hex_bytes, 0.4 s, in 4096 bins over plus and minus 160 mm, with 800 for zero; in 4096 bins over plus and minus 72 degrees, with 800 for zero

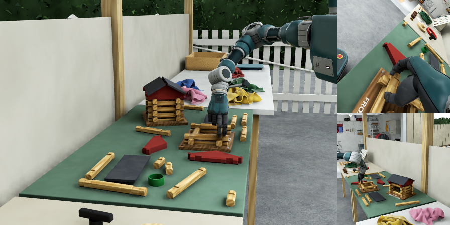R 204 453 1591, 0 100 2, -14 2 -99, 48, tips 15 15 124, 23 73 125, 6 84 126, -10 43 56, -22 42 50. Base. Camera 524, 0 23 97, 100 1 0

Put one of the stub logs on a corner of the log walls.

7F880386A800800800A687F37FF7FF802810800800800800800800800800800800800800800
